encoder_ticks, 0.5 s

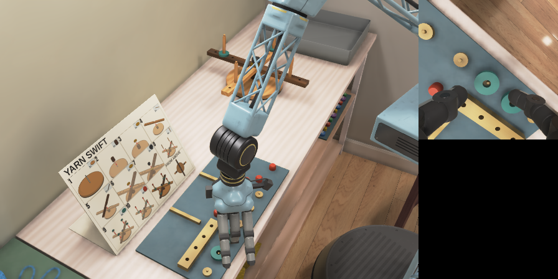R joints -49 50 21 106 -33 30 -51, 326 587 74, 0 0 -100, -81 59 0, 54, tips 0 -40 175, 30 122 160, 0 37 178, -30 122 159. Torso joints 580. Base. Camera -171 1125 1006, 55 -52 -65, -69 -73 -1
1490,2617,2292,3251,1669,2394,1463,54,0,-40,175,30,122,160,0,37,178,-30,122,159,580,0,0,2048

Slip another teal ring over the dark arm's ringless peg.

1488,2626,2287,3248,1665,2386,1466,54,0,-39,175,30,125,156,0,37,178,-30,125,156,580,0,0,2048
